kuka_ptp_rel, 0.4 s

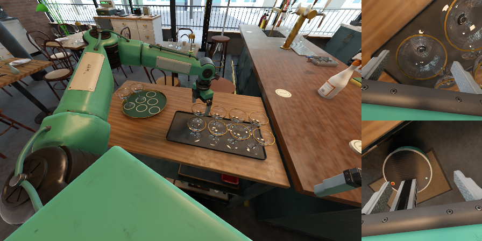R joints 113 60 -80 140 -60 100 -96, 349 -223 281, 0 -1 -100, 0 -100 1, 110. L joints 110 42 -115 101 101 -76 25, 614 226 129, 1 0 -100, -49 -87 0, 110. Torso joints 621. Base. Camera 144 50 563, 57 36 -74, 53 -85 -1

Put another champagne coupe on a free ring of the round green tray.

R: PTP_REL {A1 0.04, A2 0.03, A3 0.04, A4 0.02, A5 0.06, A6 0.02, A7 0.01}
L: PTP_REL {A1 -0.61, A2 -0.44, A3 -1.59, A4 -0.19, A5 -0.61, A6 1.97, A7 0.05}
